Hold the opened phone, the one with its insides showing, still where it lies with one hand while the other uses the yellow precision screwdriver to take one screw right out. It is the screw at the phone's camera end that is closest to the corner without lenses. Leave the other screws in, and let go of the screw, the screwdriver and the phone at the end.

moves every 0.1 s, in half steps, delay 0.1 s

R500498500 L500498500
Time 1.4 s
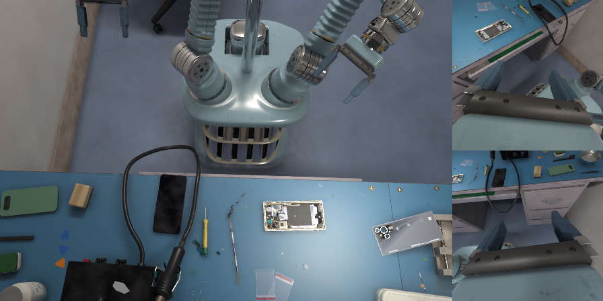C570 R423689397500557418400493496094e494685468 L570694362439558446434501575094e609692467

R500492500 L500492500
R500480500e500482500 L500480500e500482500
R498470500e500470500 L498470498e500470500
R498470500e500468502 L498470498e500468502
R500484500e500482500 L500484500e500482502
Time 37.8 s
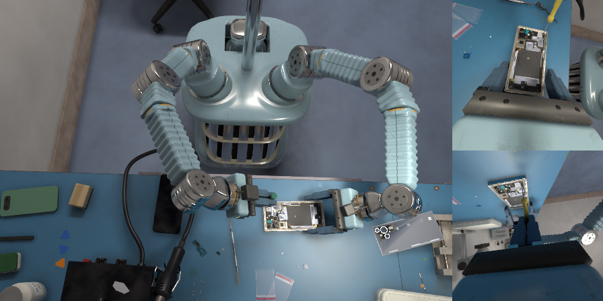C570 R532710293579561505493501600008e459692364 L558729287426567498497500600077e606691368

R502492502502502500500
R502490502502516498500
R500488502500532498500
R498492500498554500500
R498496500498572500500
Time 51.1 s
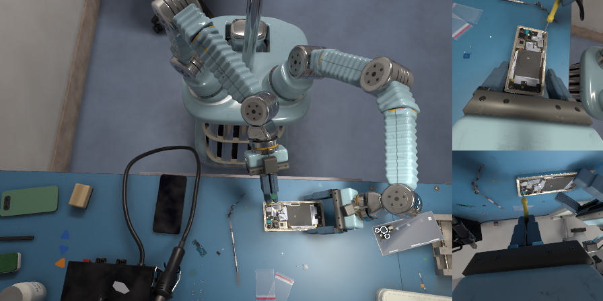C570 R531710292520558421597500525008e471668402 L558729287426567498497500600077e606691368

R500504502502464500500
R500504502502464502500
R500504502500466502500
R500504502500472502500
R500504502500480500500
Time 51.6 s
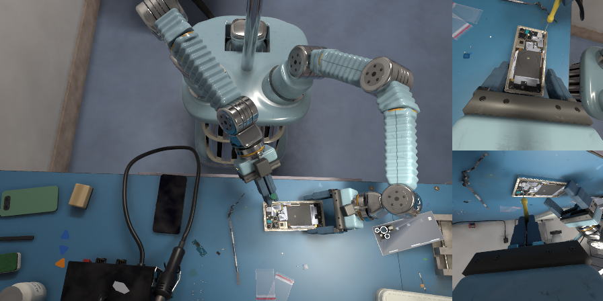C570 R532710292540558429587500549008e464669400 L558729287426567498497500600077e606691368

hold
hold
hold
R500504500502492502500
R500504500502484502500
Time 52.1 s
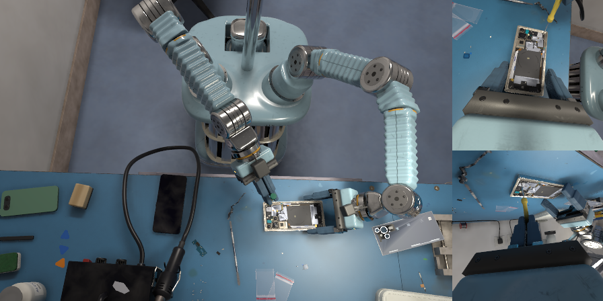C570 R532710293544558432584500555008e461670399 L558729287426567498497500600077e606691368

R500504500502476500500
R500504502502470500500
R500504502500466502500
R500504502500466502500
R500504502500466500500
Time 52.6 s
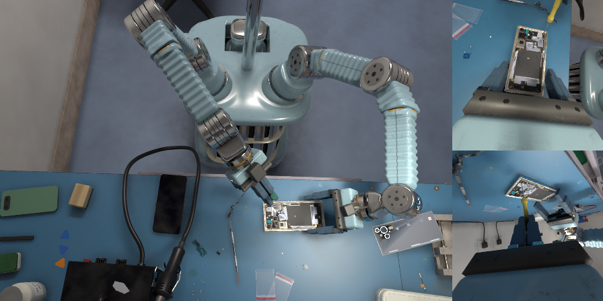C570 R532710293560559446566500575008e455673393 L558729287426567498497500600077e606691368

R500504502500466500500
R502504502500466500500
R502504502500466502500
R502504502500466500500
R502504502500464500500
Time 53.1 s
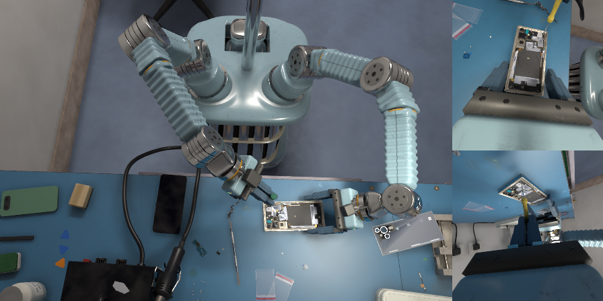C570 R532710293572559464545500589008e453677386 L558729287426567498497500600077e606691368

R502504500500464500500
R502504502500466500500
R502504502500466498500
R502504502500466498500
R502504502500466500500
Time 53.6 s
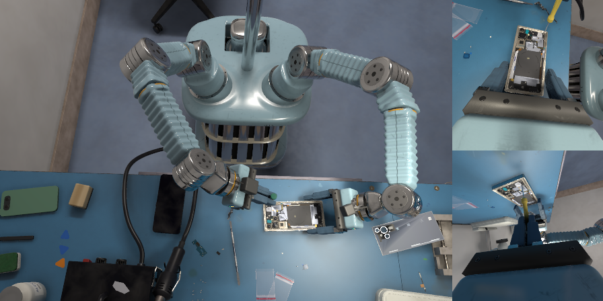C570 R532710293580559490513499599008e453687372 L558729287426567498497500600077e606691368

R504504501500468500500
R504504501500472500500
R502504502500478498500
hold
hold
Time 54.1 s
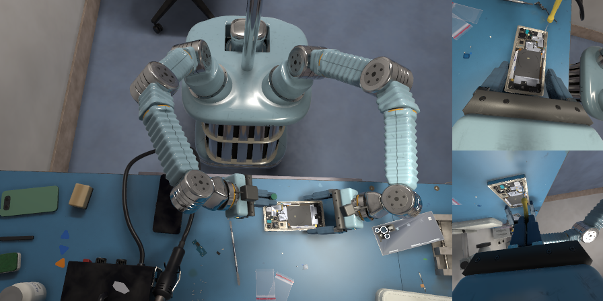C570 R532710293580559506493499600008e457693364 L558729287426567498497500600077e606691368

hold
R502498502
R502492502500502500500
R502490502500514500500
R500488502498532500500
R498492500498554500500
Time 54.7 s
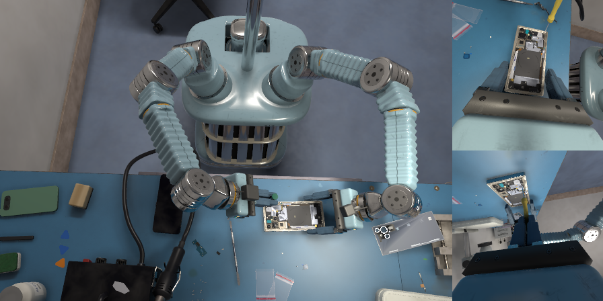C570 R533709293581559502499499600008e457692364 L558729287426567498497500600077e606691368

R496494499498572500500
R496498499500584500500
R496498501500590502500
R494498501498588502500
R496494501498580500500
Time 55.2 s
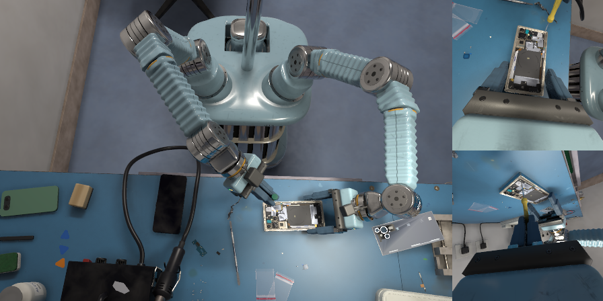C570 R532710293564560452560499580008e454676388 L558729287426567498497500600077e606691368

R496494501498572500500
R498494500498568500500
R498494500498574500500
R496494499498580500500
R494490499498586502500
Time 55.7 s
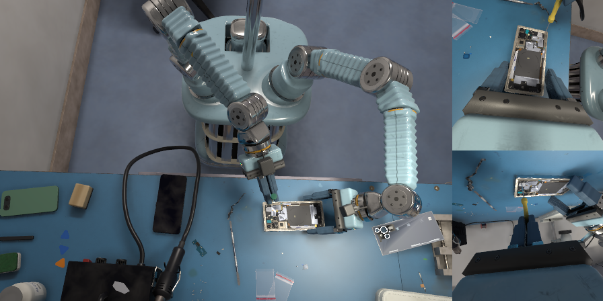C570 R532710292523560423596500528008e467669401 L558729287426567498497500600077e606691368

R494492501498586502500
R496492502496584502500
R498494502496572502500
R499496504498556502500
R499498504498532500500
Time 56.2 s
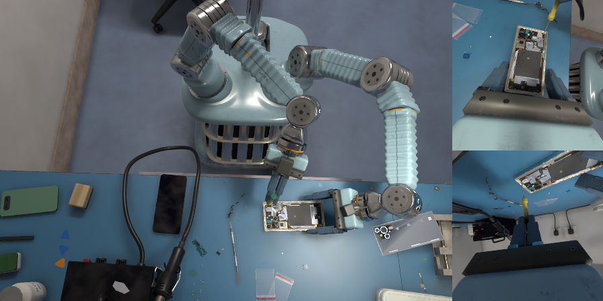C570 R531709292469559425593501462008e494672397 L558729287426567498497500600077e606691368

R498500502
R498500502
R498500502500500500500
hold
hold
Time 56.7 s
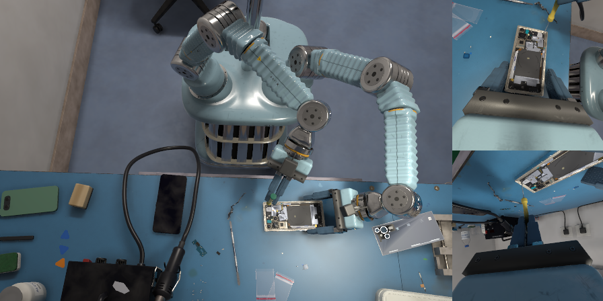C570 R531710292462559428589500454008e500675395 L558729287426567498497500600077e606691368

hold
R498498500
R498500500502500498500
R496502501
hold
R498502502
R498504502
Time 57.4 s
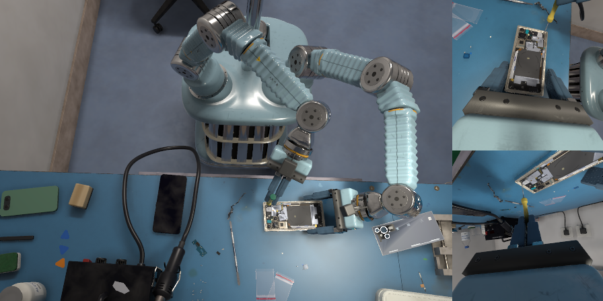C570 R531710292463559429589500454008e500675395 L558729287426567498497500600077e606691368

R498504502502494500500
R498504500502486500500
R498504500502478500500
R498504502502472500500
R498504502502468500500
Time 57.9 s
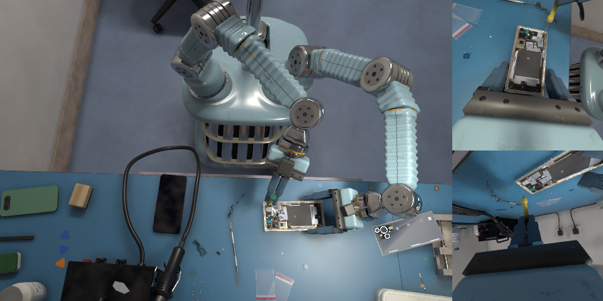C570 R531710292471559425593500464008e496673397 L558729287426567498497500600077e606691368

R498504500502466500500
R498504500502466500500
R498504500502466500500
R498504502502466502500
R498504500502466502500
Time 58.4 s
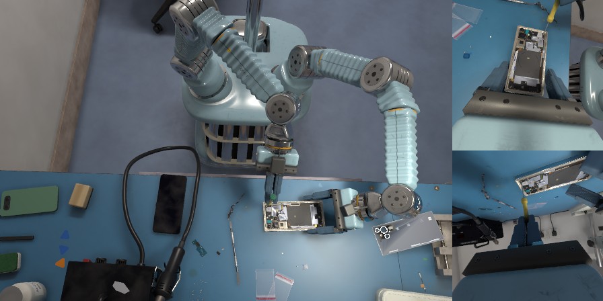C570 R531710292497559420600499495008e481669401 L558729287425567498497500600077e606691368

R500504500502466502500
R498504500502466500500
R498504502502466500500
R500504502502466500500
R500506502502466502500
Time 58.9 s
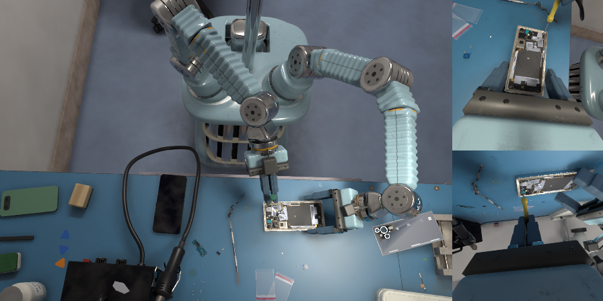C570 R531710292520560422597499525008e470669401 L558729287425567498497500600077e606691368

R500506502500466502500
R500506502500466502500
R500504502502468502500
R500504500502472502500
R500504502502480500500
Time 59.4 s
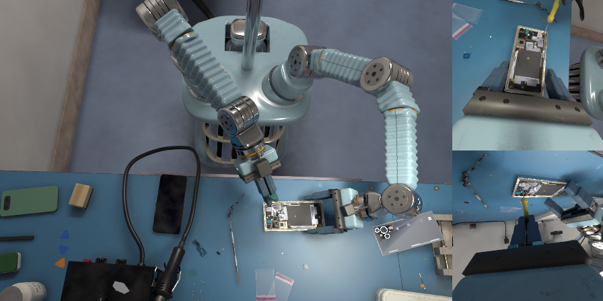C570 R532710292541560431586500550008e463670399 L558729287426567498497500600077e606691368

R500504502500488500500
hold
hold
hold
R500504500502494502500
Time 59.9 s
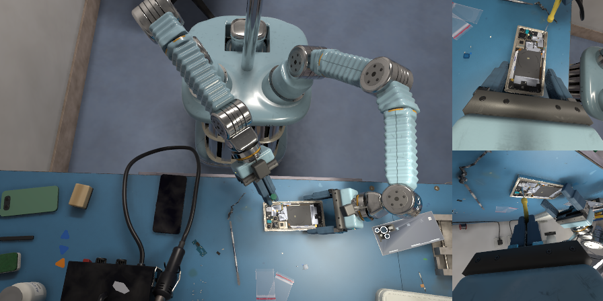C570 R532710292544559433584500555008e461670398 L558729287426567498497500600077e606691368

R500504500502486502500
R498504500502476500500
R498504500500470500500
R500504500500468500500
R500504502500466502500
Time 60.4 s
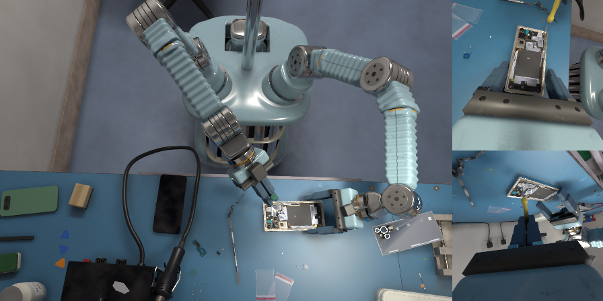C570 R532710292557560443571499570008e457673394 L558729287426567498497500600077e606691368

R500504502500466502500
R500504500500466500500
R500504500500466500500
R500504502500466500500
R500504502498466500500
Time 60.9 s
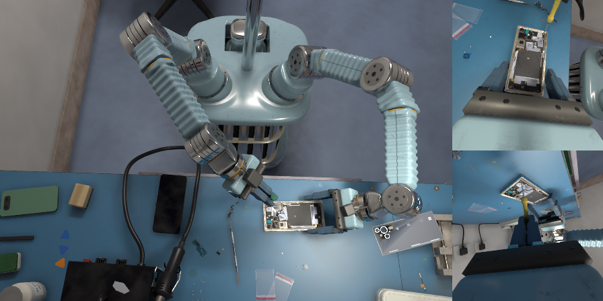C570 R532710292570560461550499586008e453677387 L558729287426567498497500600077e606691368

R502504502498464500500
R502504500500464500500
R502504500500466500500
R502504502500466500500
R502504502498466500500
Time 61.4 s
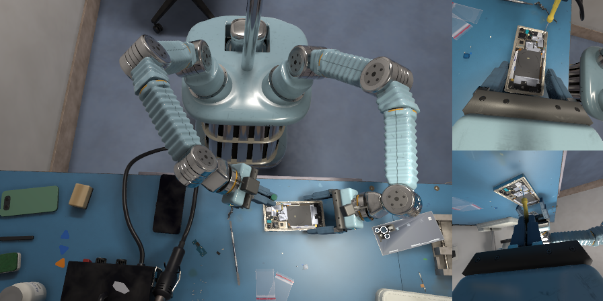C570 R532710293579560485520499598008e453685374 L558729287426567498497500600077e606691368

R502504502498466500500
R502504502498468500500
R502504502500472500500
R500504502500480500500
R500504502500488500500
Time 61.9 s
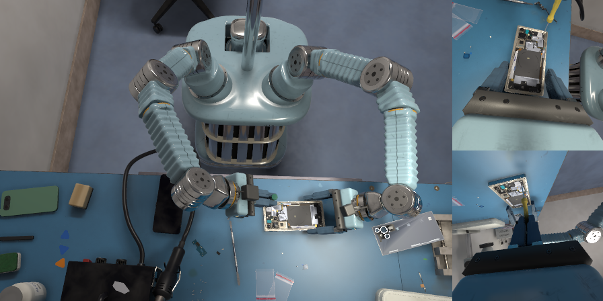C570 R532710293580560505495499600008e458693363 L558729287426567498497500600077e606691368

hold
hold
hold
R500498500
R500492500500502500500
R500490500498516500500
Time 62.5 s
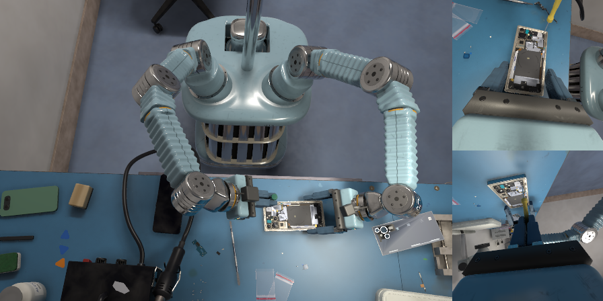C570 R533710293580560507493499600008e459694362 L558729287426567498497500600077e606691368

R498490502498534500500
R496492502498556500500
R496494501500572500500
R496496501500582500500
R496498499500588502500
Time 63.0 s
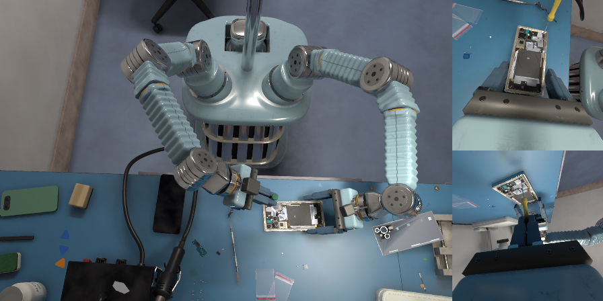C570 R533709293577560479527499596008e453683377 L558729287426567498497500600077e606691369

R494498499498588502500
R496496501498580502500
R498494502498574500500
R498494500498572500500
R496494501498576500500
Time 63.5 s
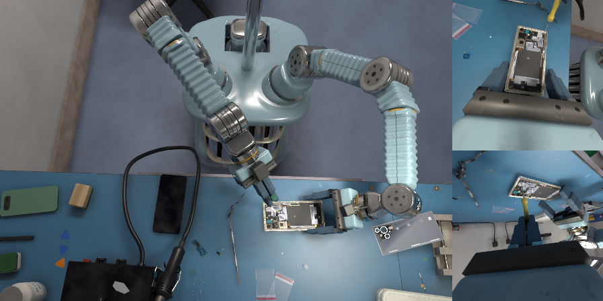C570 R532710292544561434583499556008e461671397 L558729287426567498497500600077e606691368

R496494499498584502500
R496492501498588502500
R496490501496588502500
R494492503496582501500
R496494502496568502500
